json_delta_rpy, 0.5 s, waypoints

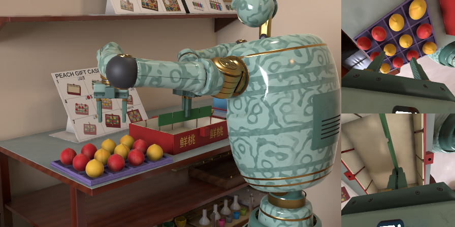R 452 19 116, 0 3 -100, -100 -2 0, 3. L 445 388 159, 1 0 -100, -70 -71 0, 68. Base. Camera -762 1310 523, 69 -69 -22, -70 -71 0

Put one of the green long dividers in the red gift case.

{"right": {"position": {"x": 0.2, "y": -2.6, "z": -14.6}, "rotation": {"roll": 0.2, "pitch": -0.3, "yaw": 0.0}, "grip": 0.00}, "left": {"position": {"x": -0.1, "y": 0.0, "z": 0.1}}, "base": {"forward": 0.3, "left": 0.0, "turn_left": 0.0}}
